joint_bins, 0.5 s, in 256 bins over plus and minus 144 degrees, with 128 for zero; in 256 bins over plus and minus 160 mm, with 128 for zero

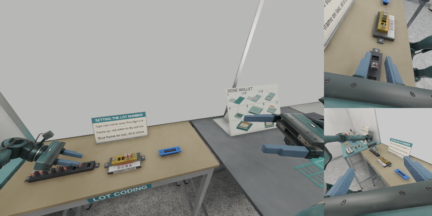R joints -24 46 58 123 -45 82 -50, 301 -329 307, 43 89 -15, 90 -43 3, 110. L joints 66 52 -79 60 -40 76 -98, 527 272 67, 0 -83 -56, -100 0 0, 32. Torso joints 367. Base. Camera 118 -20 520, 85 -19 -49, -22 -98 0

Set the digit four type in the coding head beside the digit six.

128 128 128 128 128 128 128 255 126 127 128 126 128 127 126 67 128 128 128 128
